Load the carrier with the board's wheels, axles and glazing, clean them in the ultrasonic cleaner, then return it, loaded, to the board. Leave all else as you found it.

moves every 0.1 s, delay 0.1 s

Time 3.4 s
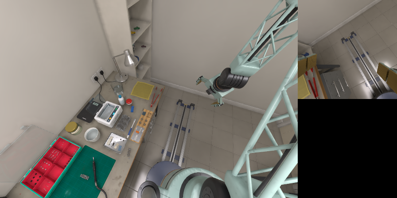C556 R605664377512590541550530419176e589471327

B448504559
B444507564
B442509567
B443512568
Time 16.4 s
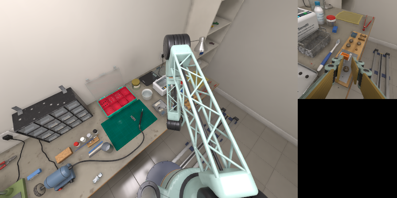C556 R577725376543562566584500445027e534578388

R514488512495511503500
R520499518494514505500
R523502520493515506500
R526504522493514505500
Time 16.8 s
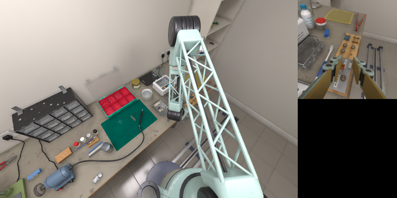C556 R584721382549568554574501432034e537558385

R530507526494511505500
R534511529496507504500
R536513528498503502500
R532514525
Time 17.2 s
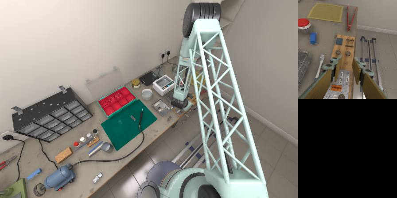C556 R598725394552574542563500422034e551546383

R527512521
R520509515
R513506510
R507503506
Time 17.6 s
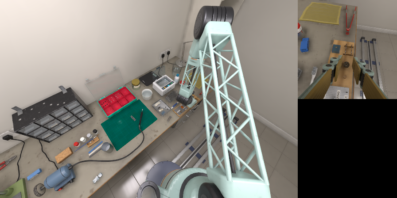C556 R608730402552575541563499422034e565549383

R503501502
hold
hold
R500503500
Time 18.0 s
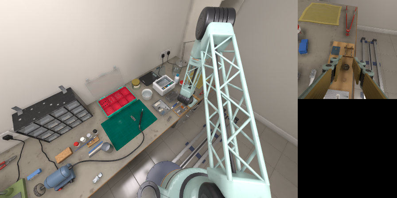C556 R610730403552575542563500423034e568550383

R500506500
R500509500
R500511500
R500510500
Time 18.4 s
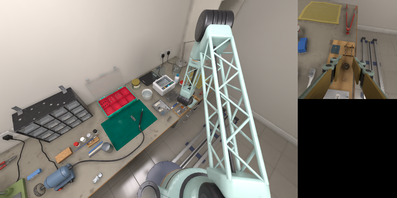C556 R610733403552575542563500423034e568552384

R500507500
hold
hold
hold
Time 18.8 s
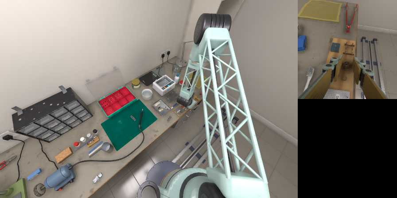C556 R610735403552574542563500423034e568556385

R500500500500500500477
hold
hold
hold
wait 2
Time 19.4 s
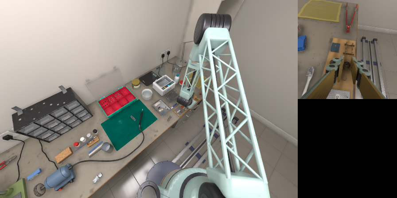C556 R610735403552574542563500423021e568556385

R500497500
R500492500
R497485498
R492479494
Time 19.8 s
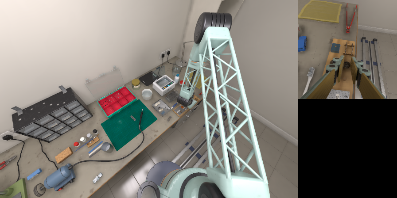C556 R610734403552574542563500423021e568554384

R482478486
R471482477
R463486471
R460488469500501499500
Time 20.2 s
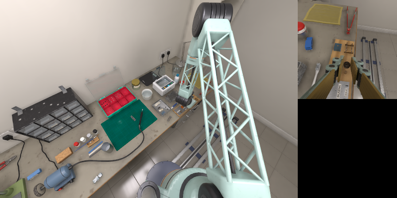C556 R602725397551575543564501423021e560546383

R460490468
R460492468
R462498469
R465506471
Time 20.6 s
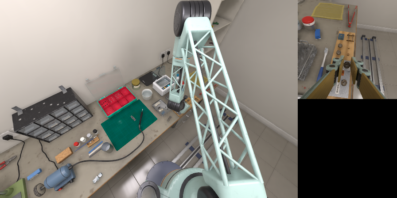C556 R584720383551574543563501423021e538545382

R473515478
R484524488
R494524495
R498517498
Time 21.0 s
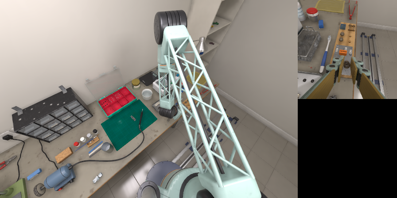C556 R573727374553574542563500422021e519557382

R499509498
hold
hold
hold
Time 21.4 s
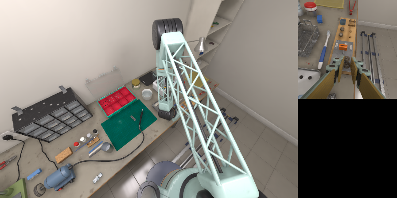C556 R572731373552574542563500422021e519560383

hold
R500503501
R499506501
R499507501
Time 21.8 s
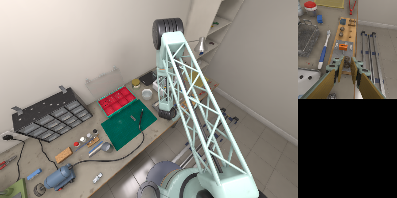C556 R572731374552574542563500422021e519560383

R500507500
R500507499
R500507500
R500504500
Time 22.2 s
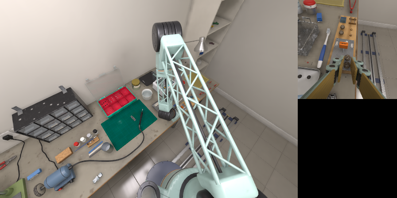C556 R572734374552574542563500422021e519563384

hold
hold
R500500500500500500510
R500500500500500500505
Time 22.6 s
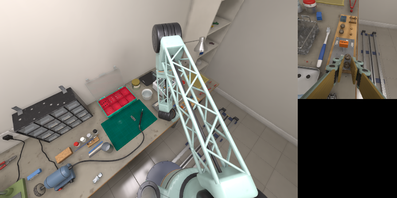C556 R572735374552574542563500422021e519564384

hold
hold
R500499500
R500494500
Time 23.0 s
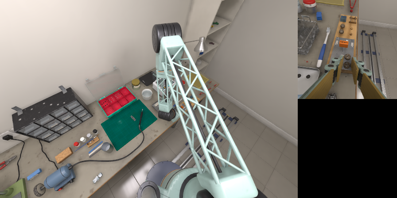C556 R572735374552574542563500422026e519564384

R500488500
R501478501
R504471503500501500508
R509470509500506499500
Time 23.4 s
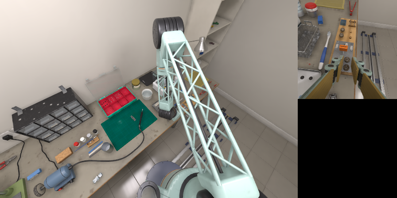C556 R572728374552574542563500422026e519558383

R514475516500511499500
R516487520500515498500
R518497521501517497500
R518503525501518497500
